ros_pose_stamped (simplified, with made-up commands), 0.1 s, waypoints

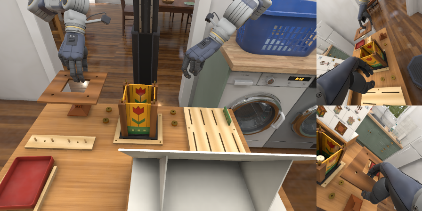R 408 -205 207, 1 -1 -100, 100 0 1, 44, tips 16 18 124, 23 76 125, 7 76 125, -10 43 56, -22 42 51. L 383 196 219, 0 0 -100, -37 93 0, 16, tips 15 -32 124, 23 -63 126, 6 -63 125, -10 -40 66, -22 -39 60. Base. Camera 973 46 577, -74 4 -67, 0 100 6
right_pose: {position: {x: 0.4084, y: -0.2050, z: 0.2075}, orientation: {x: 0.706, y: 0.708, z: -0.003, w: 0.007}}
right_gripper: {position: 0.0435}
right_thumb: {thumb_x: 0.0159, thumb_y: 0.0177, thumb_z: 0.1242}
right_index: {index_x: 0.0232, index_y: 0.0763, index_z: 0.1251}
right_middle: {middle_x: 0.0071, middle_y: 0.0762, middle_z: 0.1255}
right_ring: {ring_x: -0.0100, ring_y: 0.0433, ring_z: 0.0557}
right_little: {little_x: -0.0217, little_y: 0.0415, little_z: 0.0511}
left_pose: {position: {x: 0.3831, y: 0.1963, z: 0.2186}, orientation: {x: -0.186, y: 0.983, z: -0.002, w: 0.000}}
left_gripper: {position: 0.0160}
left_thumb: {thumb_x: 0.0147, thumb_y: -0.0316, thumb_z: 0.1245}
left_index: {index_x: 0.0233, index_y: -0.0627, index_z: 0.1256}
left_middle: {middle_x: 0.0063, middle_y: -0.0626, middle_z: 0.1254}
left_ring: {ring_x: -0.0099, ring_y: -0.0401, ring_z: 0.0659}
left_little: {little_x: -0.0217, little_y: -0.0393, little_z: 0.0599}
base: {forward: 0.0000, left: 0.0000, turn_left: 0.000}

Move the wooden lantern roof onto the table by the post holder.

right_pose: {position: {x: 0.4177, y: -0.2456, z: 0.1941}, orientation: {x: 0.705, y: 0.709, z: 0.000, w: 0.001}}
right_gripper: {position: 0.0287}
right_thumb: {thumb_x: 0.0192, thumb_y: 0.0559, thumb_z: 0.1113}
right_index: {index_x: 0.0214, index_y: 0.0556, index_z: 0.1202}
right_middle: {middle_x: 0.0060, middle_y: 0.0547, middle_z: 0.1182}
right_ring: {ring_x: -0.0101, ring_y: 0.0436, ring_z: 0.0555}
right_little: {little_x: -0.0210, little_y: 0.0407, little_z: 0.0518}
left_pose: {position: {x: 0.3982, y: 0.1678, z: 0.2181}, orientation: {x: -0.237, y: 0.971, z: -0.007, w: 0.008}}
left_gripper: {position: 0.0161}
left_thumb: {thumb_x: 0.0147, thumb_y: -0.0314, thumb_z: 0.1245}
left_index: {index_x: 0.0233, index_y: -0.0629, index_z: 0.1258}
left_middle: {middle_x: 0.0063, middle_y: -0.0623, middle_z: 0.1255}
left_little: {little_x: -0.0215, little_y: -0.0393, little_z: 0.0600}
base: {forward: 0.0005, left: 0.0008, turn_left: 0.000}
